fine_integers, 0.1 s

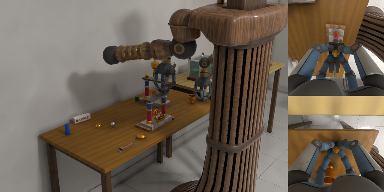R 431 -537 739, 0 0 -100, -71 70 0, 24, tips 0 -21 179, 21 0 180, 0 22 179, -22 0 179. L 446 -74 936, 0 10 -100, -64 -76 -7, 25, tips 0 22 179, 22 0 179, 1 -22 179, -22 0 179. Base. Camera -878 1619 1713, 62 -70 -36, -75 -66 -1
43128,-53676,73897,12117,-28976,11,2361,0,-2098,17905,2141,-26,17960,-1,2224,17890,-2196,42,17856,44554,-7364,93617,-28651,10430,513,2458,0,2195,17890,2198,32,17947,53,-2223,17914,-2215,18,17919,0,0,0

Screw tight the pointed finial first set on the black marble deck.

43130,-53674,73890,12119,-28978,9,866,100,-1785,17766,1731,-24,17780,-14,1626,17592,-1844,16,17707,44594,-7381,93622,-27495,13213,667,692,0,895,17341,532,31,17090,45,-570,17114,-809,18,17115,1,2,1
